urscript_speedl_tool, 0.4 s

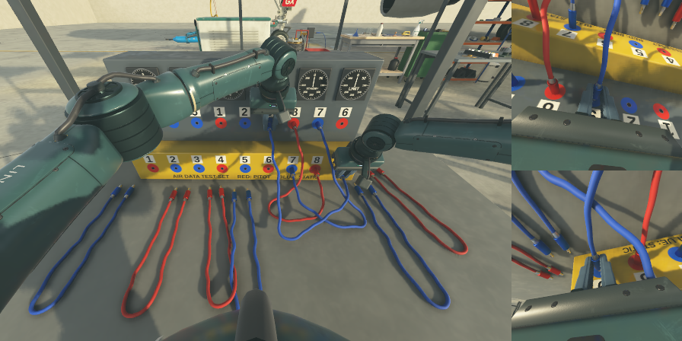R 266 386 451, 1 91 42, -100 0 1, 14. L 42 261 525, 0 91 42, -100 -1 1, 14. Base. Head 0 40. Camera 443, 0 64 77, 100 0 0

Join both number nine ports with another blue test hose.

speedl(in_tool([-0.028, 0.000, 0.013, 0.00, 0.00, 0.00]), a=5) # right
rq_move(255) # right
speedl(in_tool([-0.028, 0.000, 0.013, 0.00, 0.00, 0.00]), a=5) # left
rq_move(254) # left
set_base([-0.001, 0.000, -0.001])
set_head([0.00, 0.00])
